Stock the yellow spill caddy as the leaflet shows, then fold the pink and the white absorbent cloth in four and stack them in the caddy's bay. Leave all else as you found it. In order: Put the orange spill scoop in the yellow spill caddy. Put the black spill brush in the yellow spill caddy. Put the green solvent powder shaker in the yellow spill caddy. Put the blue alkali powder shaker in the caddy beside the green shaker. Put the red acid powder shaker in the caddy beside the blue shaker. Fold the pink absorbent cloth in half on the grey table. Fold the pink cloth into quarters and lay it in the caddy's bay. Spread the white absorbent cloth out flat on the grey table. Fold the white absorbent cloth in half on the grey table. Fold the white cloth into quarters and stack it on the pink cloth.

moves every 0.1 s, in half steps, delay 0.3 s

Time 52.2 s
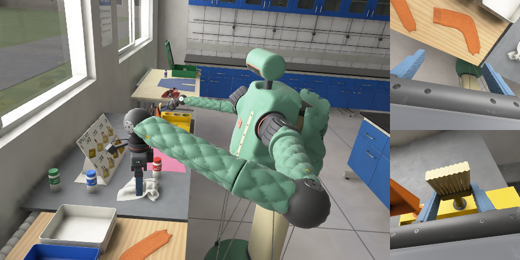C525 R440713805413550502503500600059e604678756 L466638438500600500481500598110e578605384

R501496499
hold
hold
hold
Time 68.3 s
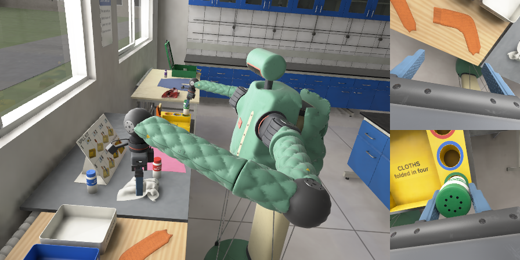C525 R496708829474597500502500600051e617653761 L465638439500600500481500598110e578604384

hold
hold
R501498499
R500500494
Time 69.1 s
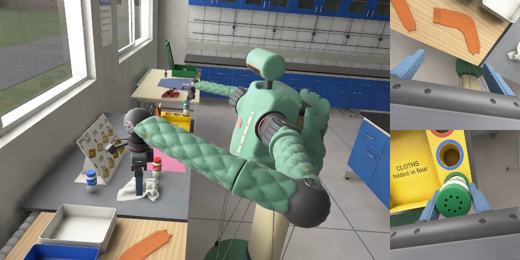C525 R496709828474597500502500600051e618653761 L465638439500600500481500598110e578604384

R503508500
R501508499
R501506499
R503506497e492508500
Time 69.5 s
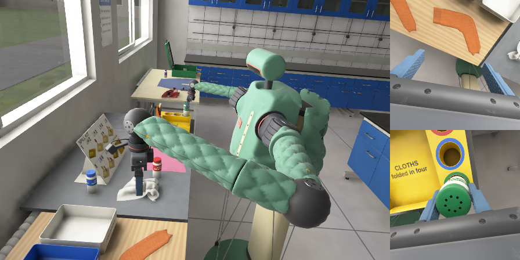C525 R496712828474597500502500600051e617653761 L466638439500600500481500598110e578604384

R504506498
R504506498
R501506499
R501506499
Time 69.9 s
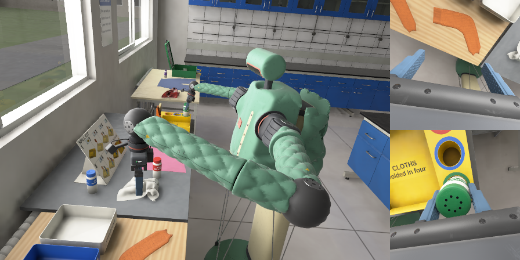C525 R496714828474597500502500600051e617655761 L465638438500600500481500598110e578604384

R501506499
R503508497
R503506497
R501506499
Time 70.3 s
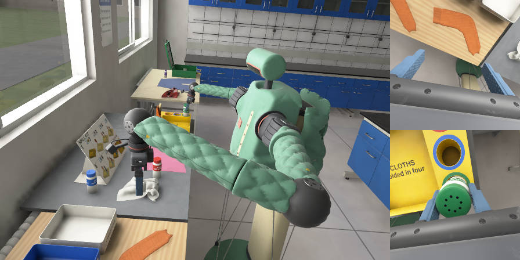C525 R496716828474597500502500600051e617655761 L466638438500600500481500598110e578604384

R501506499
R503508497
R504508498e494506500
R503506500e492510500
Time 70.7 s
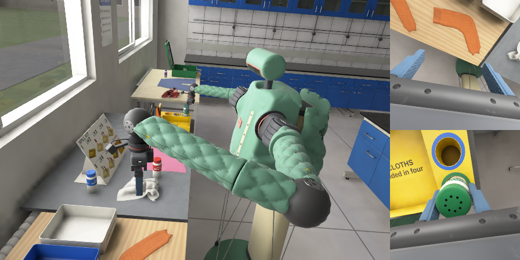C525 R496719828474597500502500600051e617655761 L466638438500600500481500598110e578604384

R503506500
R501506499
R503506497
R503506497
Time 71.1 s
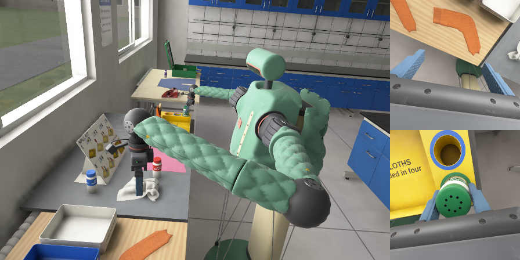C525 R496722828474597500502500600051e617656761 L465638439500600500481500598110e578604384

R504504498
R503500500
hold
hold
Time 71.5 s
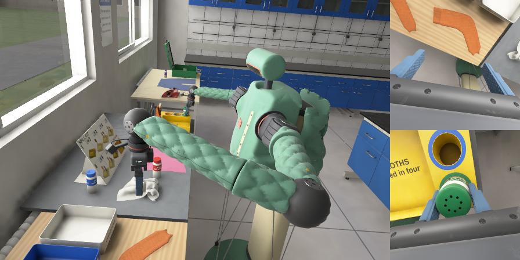C525 R496723828474597500502500600051e616657761 L466638438500600500481500598110e578604384

R503496500
hold
hold
hold
hold
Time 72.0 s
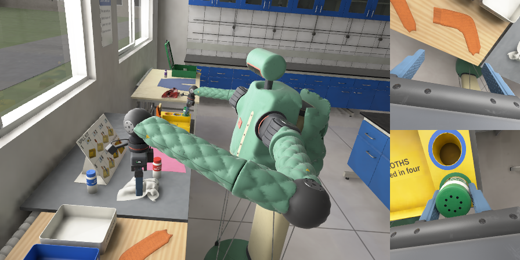C525 R496723828474597500502500600051e616656761 L465638438500600500481500598110e578604384

hold
R501498499500500500522
hold
hold
R501496499
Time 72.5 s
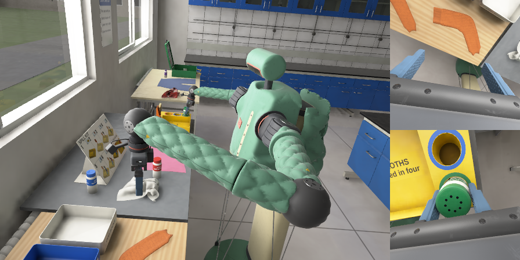C525 R496723828474597500502500600051e616656761 L466638438500600500481500598110e578604384

hold
hold
hold
hold
R507478498
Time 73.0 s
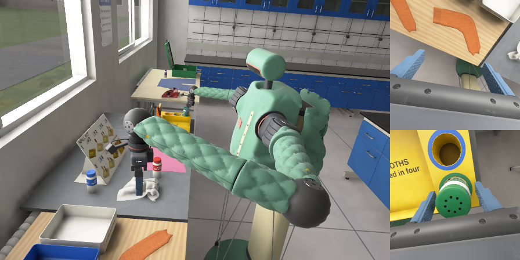C525 R496723828474597500502500600073e616656761 L466638438500600500481500598110e578604384

R514448497
R512420475500502500500e520482499
R496402445499510499500e521482498
R479402416498516496500e514482499
R466412398498520496500e503482503
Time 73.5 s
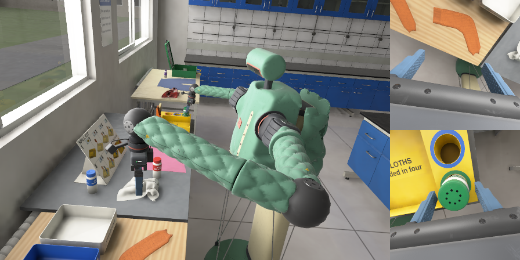C525 R497712825474597500503500600073e619654761 L466638439500600500481500598110e578604384

R460432390497522497500e495484506
R454442382497522497500e488486508
R454452382497520497500e474488511
R451454379497520497500e467486513
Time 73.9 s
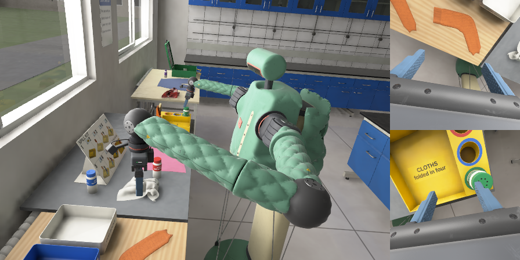C525 R491697807476597503516501599073e622651761 L466638438500600500481500598110e578604384

R451460379497522497500e460488514
R449464375497522497500e451482518
R448468373497520497500e441482520
R448470373499520499500e433478520
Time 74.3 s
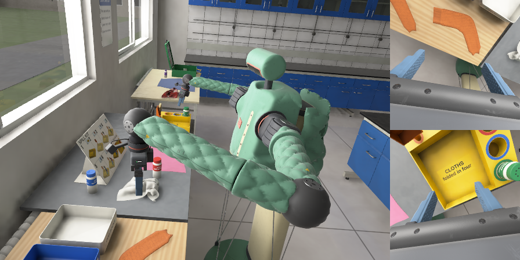C525 R481689783479598505531502595073e617648762 L465638439500600500481500598110e578604384

R448472373500520497500e424478520
R449474378500520497500e414474519
R449478378499520499500e407468518
R449480378499520499500e399464516
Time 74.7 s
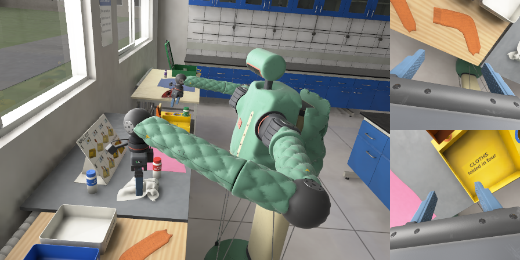C525 R470683757482598508545501589073e605644766 L465638438500600500481500598110e578604384

R448482373499522499500e387458513
R447482375499522499500e380452509
R448484373499520499500e373450503
R448484376499520499500e368448496
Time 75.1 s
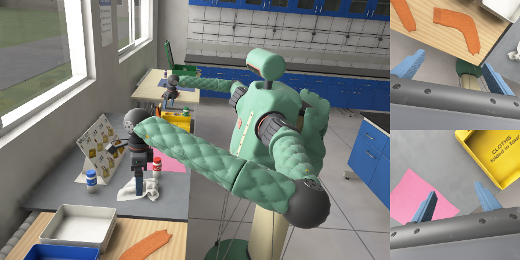C525 R458679729485598510560501580073e586638769 L465638438500600500481500598110e578604384

R448488376500520500500
R447490375500520500500
R447490375500520500500
R448490373500520500500
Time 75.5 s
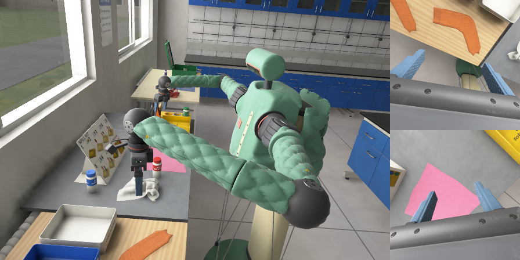C525 R447677703487598512571500571073e561628768 L465638438500600500481500598110e578604384

R448494376500520500500
R448496376500520500500e353440438
R448496376500520500500
R447494378500520500500
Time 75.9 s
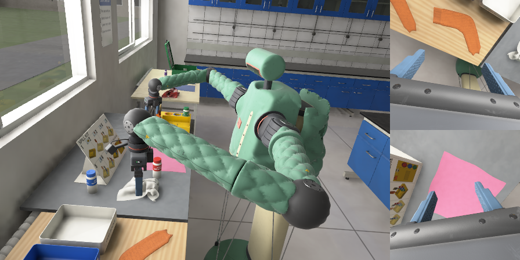C525 R437676680489598514579500561073e533616761 L465638438500600500481500598110e578604384

R447500375500520500500
R447504378500522500500
R448504379500522500500e374468395
R447504378501520501500e381472390
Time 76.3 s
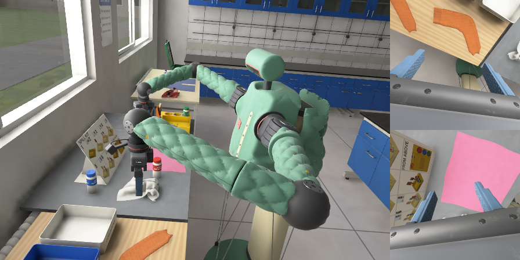C525 R425676654492598516587499549073e506606746 L465638438500600500481500598110e578605384

R448506379501520501500e386480382
R447512378501520501500e393490377
R445512379501520501500e401496374
R447514381501520501500e407504368
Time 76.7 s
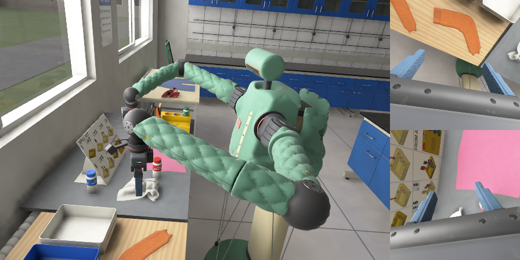C525 R414678629495598519594498534073e482600725 L465638438500600500481500598110e579604384

R448518382501520501500e417510369
R447522381501522501500e422516363
R447526383501522501500e429522359
R447528383503522503500
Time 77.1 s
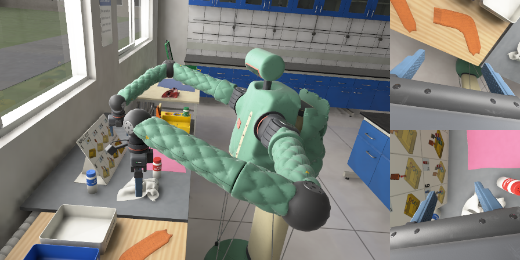C525 R401683600498598522598498518073e465599700 L466638438500600500481500598110e579604384

R453530397503520503500
R461524415500516503500
R474518446500510503500
R488506478
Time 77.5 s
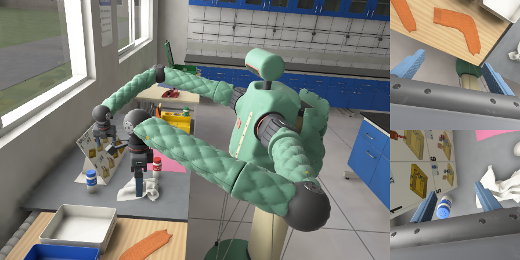C525 R391689577501597524600498503073e453603673 L465639438500600500481500598110e579604384

hold
hold
hold
hold
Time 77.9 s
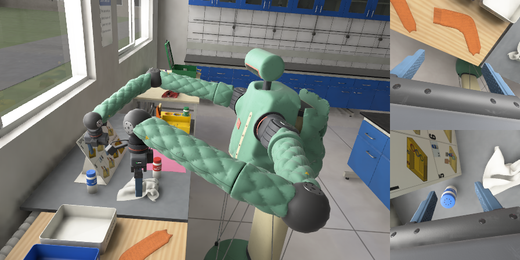C525 R388691571501597524600499500073e450605665 L466638438500600500481500598110e579604384

hold
R500500506
hold
hold
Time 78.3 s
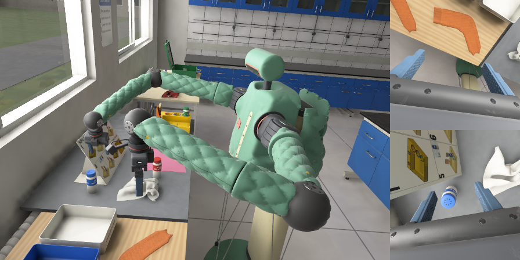C525 R388691571501597524600499500073e450605665 L466638438500600500481500598110e579604384

hold
hold
R494510489500504500512
R485526472500508500500
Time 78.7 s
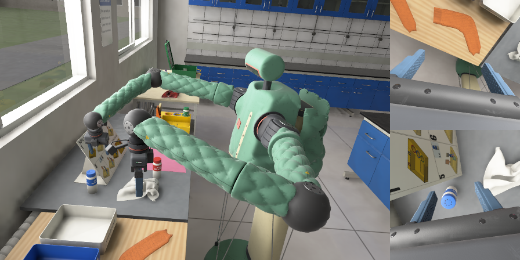C525 R388691572501597524600499500073e450605665 L466638438500600500481500598110e579604384

R478538458501510501500
R475542453501512501500
R475544453501512501500
R474542454501512501500
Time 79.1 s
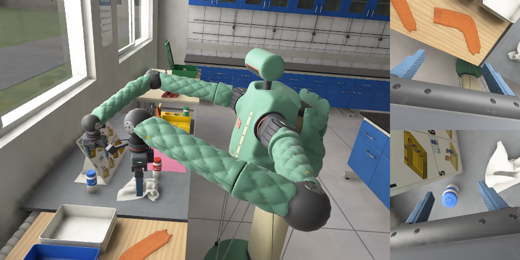C525 R385696567502597524600499495085e449609658 L466638438500600500481500598110e579604384

R477536460501510501500
R483528468501508501500
R492514485
R498504496499502501500
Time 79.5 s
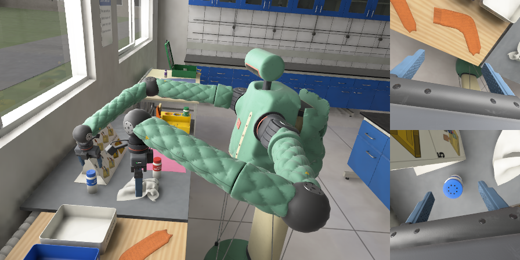C525 R379706556504597526599499486085e446615645 L465638438500600500481500598110e579604384

hold
hold
R503496503
hold
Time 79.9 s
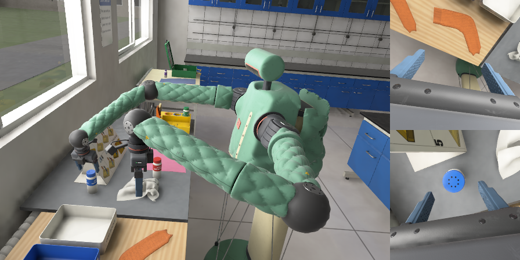C525 R378707554504597525599500485085e446617641 L466638438500600500481500598110e579604384

R503496503
hold
R503494503
hold
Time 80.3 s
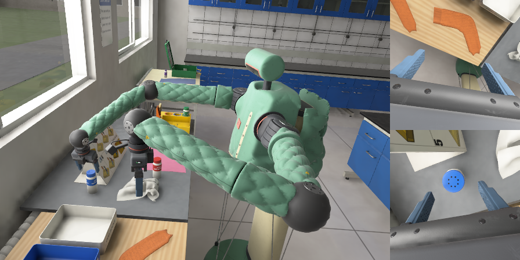C525 R378707554504597525599500485085e446617642 L466638438500600500481500598110e579604384

hold
hold
R502516507
R503534511
R503544514
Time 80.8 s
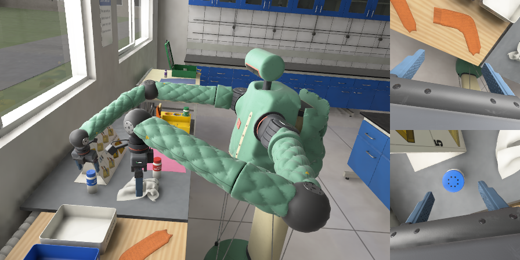C525 R378707554504597525599500485085e446617642 L466638438500600500481500598110e579604384

R503540514
R503542514
R503542514
R502540513501500501500e500532476
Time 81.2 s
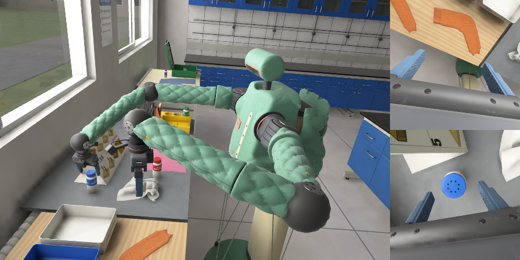C525 R378716557504597525599500485085e446621642 L466638438500600500481500598110e579604384

R502536513e500530476
R503520508e499520475
Re499516477
R501496501
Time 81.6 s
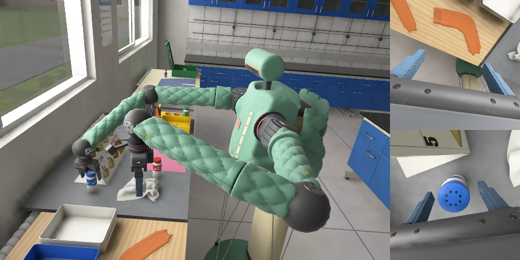C525 R378724559504597526599500485085e446625642 L466638438500600500481500598110e579604384

hold
hold
hold
R500496503500500500460
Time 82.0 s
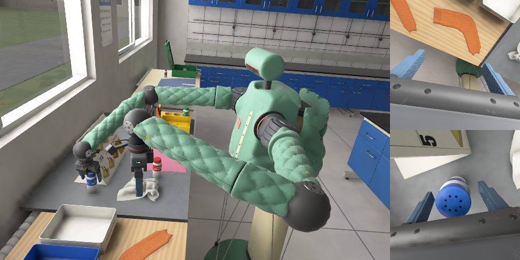C525 R379725559504596526599500485085e446626642 L466638438500600500481500598110e579604384

R500496503500500500460
R503496503500500500460
R503496503500500500460
R503496503500500500490
R503496503500500500490
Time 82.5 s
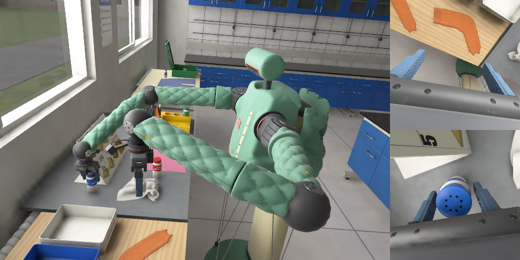C525 R378725559504596526599500485051e446626642 L466638438500600500481500598110e579604384

R503496503500500500490
hold
hold
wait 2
R504464504
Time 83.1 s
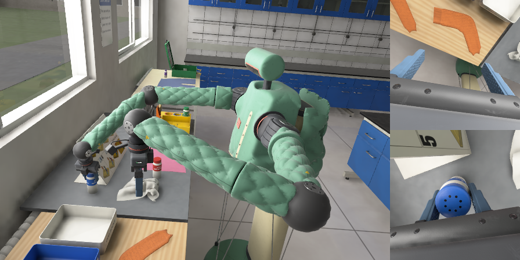C525 R378725559504596526599500485051e446626642 L466638438500600500481500598110e579604384

R514432508499498499500
R541408521497492500500
R572408537496484499500
R590402547496480496500
R593406550496480496500
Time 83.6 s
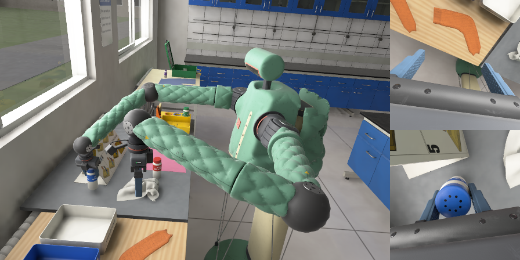C525 R382715561503597526599500487051e447619648 L465639438500600500481500598110e579604384

R589414560496478496500
R587422574496476496500
R583430581497476494500e537462593
R583432584497476494500
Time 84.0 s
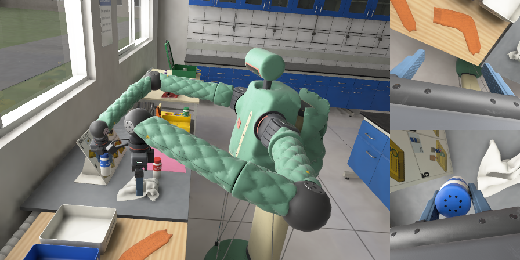C525 R402694573500598522600498505051e451606670 L466638438500600500481500598110e579604384

R585434591496474496500
R582440600496472496500
R577448603496472496500
R575450604496472496500e568496603
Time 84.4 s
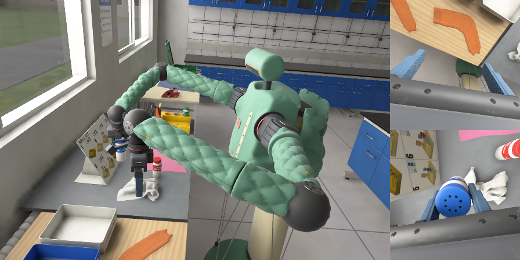C525 R419681591499598519597497523051e461598693 L466638438500600500481500598110e579604384

R574452609496472496500e578496607
R573456610497472497500e585502605
R569462615496472499500e595516606
R566466615496472499500e601524600
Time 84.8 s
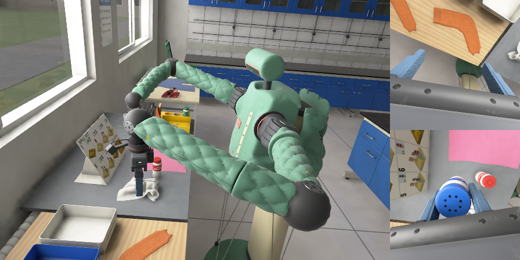C525 R432672609497599516592496539051e477596718 L466638438500600500481500598110e579604384

R566466620496470499500e613528601
R565468619497470497500e617534594
R562474622497470497500e624542587
R558478624497472500500e631552579
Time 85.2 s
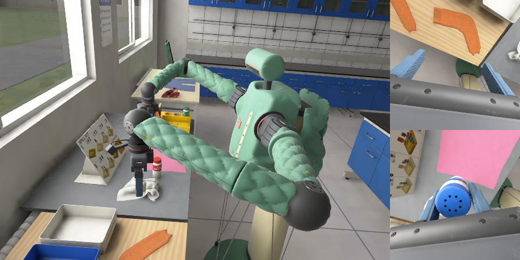C525 R447664635494599512580498560051e500600741 L466638438500600500481500598110e579604384

R555482626497470500500e638558572
R556484628497470500500
R553484625497470500500
R553484625499470501500
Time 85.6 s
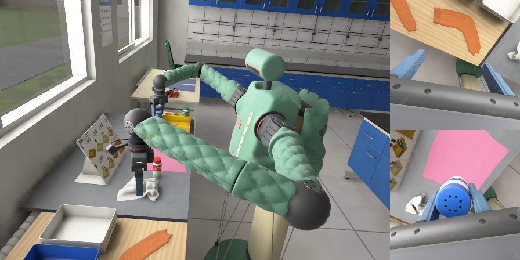C525 R458661661493599508566499575051e529611759 L466638438500600500481500598110e578604384

R549490627499470501500
R545496625499472501500e629568516
R544498630499470501500e625570506
R542498626499470501500e613564498
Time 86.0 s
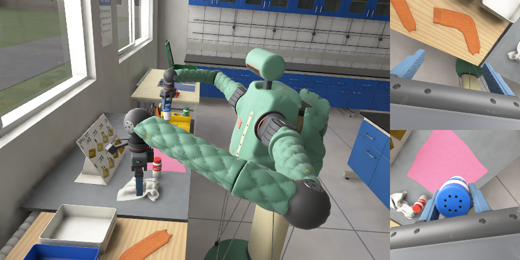C525 R468659687490599504548501588051e561627768 L466638438500600500481500598110e578604384

R541502627499472501500e603556491
R538502627500472503500e597546489
R535508627499470504500e587542485
R534510632499470504500e579540482
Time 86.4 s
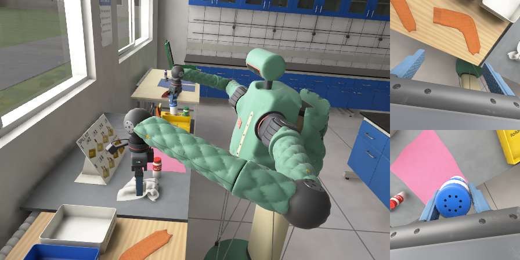C525 R476659710489599500531503595051e587641768 L466638438500600500481500598110e578604384

R531514629500472503500e562532483
R530516630502472504500e553524484
R525520629500470506500e540520486
R521524631500470506500e532514489
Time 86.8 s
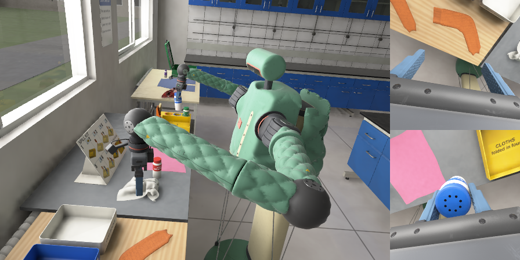C525 R482662737486599497511505599051e605650765 L466638438500600500481500598110e578604384

R517528630500472506500e521510492
R514530627500472506500e511502497
R510536626502472504500e503500500
R505542627502472504500e492496503
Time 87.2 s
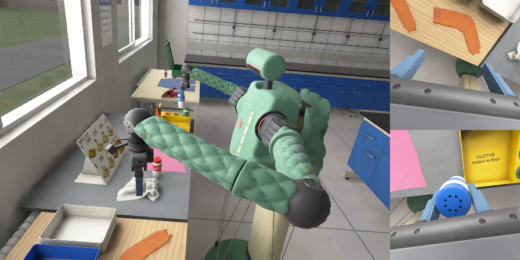C525 R486667764484598493489506599051e614655762 L466638439500600500481500598110e578604384

R497548625502474507500e480494507
R492552618502476507500e472492510
R489558615502476507500e462492512
R482560614503476506500e448488515
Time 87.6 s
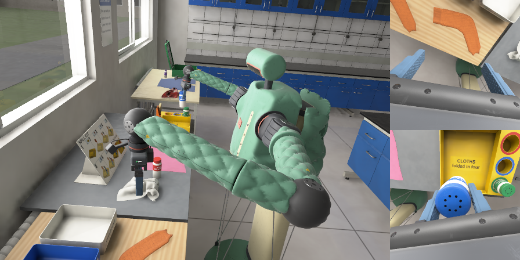C525 R487679793482598488468505595051e614655762 L465638439500600500481500598110e578604384

R472570607503476506500e437488515
R463576596503478506500e428486516
R464570581503482506500e430484514
R470558565503486506500e433484514
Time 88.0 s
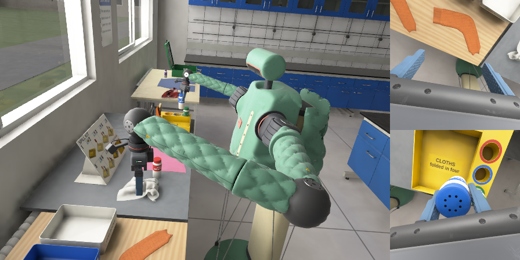C525 R482693816480597485451503587051e605653764 L466638438500600500481500598110e578604384

R482546540502492504500e451490509
R491536519e469496504
R499518504e485498502
Re487498502
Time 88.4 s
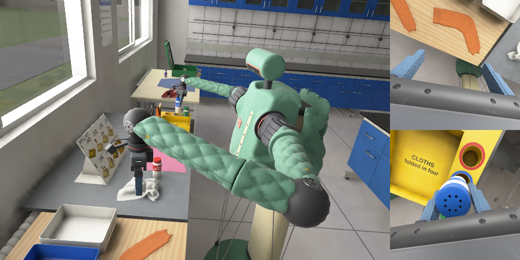C525 R477705828479596484444502583051e594651766 L465638439500600500481500598110e578604384

hold
hold
hold
hold
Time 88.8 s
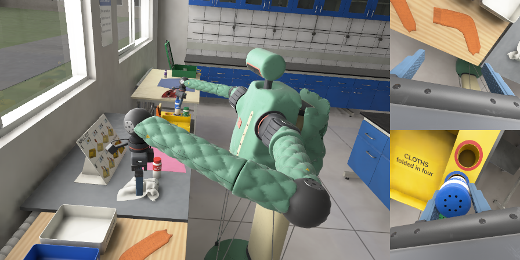C525 R477708828479596484444501583051e593652766 L466638438500600500481500598110e578604384

R501494496
hold
R501494496
hold
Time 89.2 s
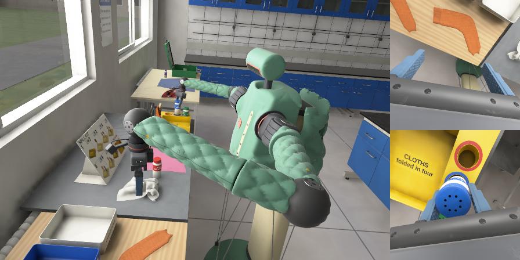C525 R476708828479596484444501583051e593652766 L465638439500600500481500598110e578604384

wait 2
R503496497
R503498497
R504502498
R504504498
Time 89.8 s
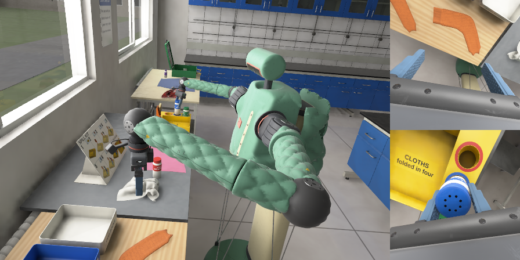C525 R476708828479596485444501583051e593652766 L465638439500600500481500598110e578604384

R504506498
R503506497
R503506497
R503506497
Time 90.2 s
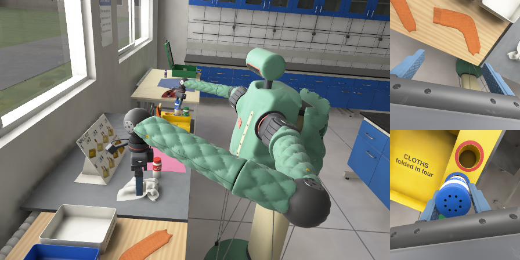C525 R477711828479596485444501583051e593652766 L466638438500600500481500598110e578604384

R503506500
R503506500
R501506499
R503508497e493506499
